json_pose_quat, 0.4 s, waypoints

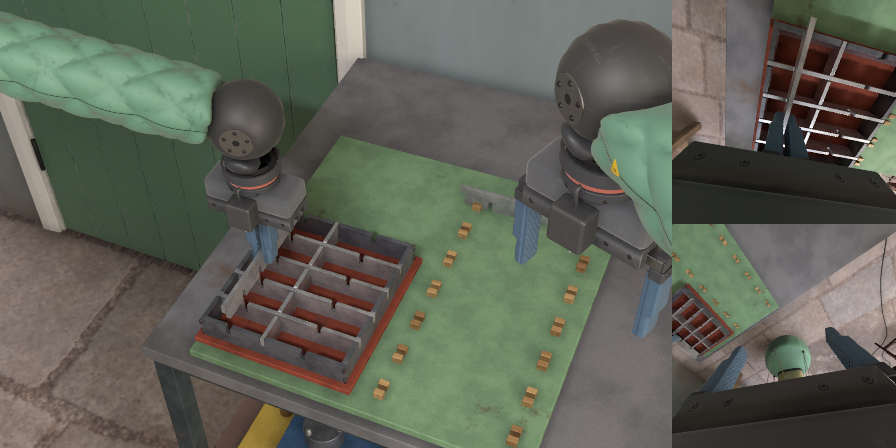R 730 -122 1070, 0 0 -100, 0 -100 0, 110. L 711 304 821, 0 0 -100, 35 -94 0, 5. Camera 212 -398 1708, 47 53 -70, 71 -70 -5
{"right": {"position": [0.730, -0.122, 1.070], "rotation": [0.001, 1.000, 0.000, -0.001], "gripper": 0.110}, "left": {"position": [0.711, 0.304, 0.821], "rotation": [0.000, 0.984, 0.177, 0.000], "gripper": 0.005}}

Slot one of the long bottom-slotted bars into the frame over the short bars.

{"right": {"rotation": [0.001, 1.000, 0.000, 0.000]}, "left": {"position": [0.712, 0.302, 0.822], "gripper": 0.000}}
